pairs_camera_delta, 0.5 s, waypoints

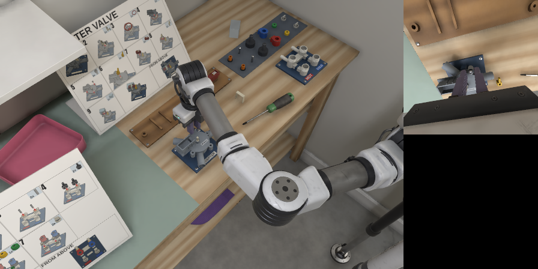R -24 -22 1043, 1 55 84, 71 -60 38, 18. Base. Camera 931, 0 -55 -84

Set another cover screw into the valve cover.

position x=+2 y=-26 z=-9 grip=+5
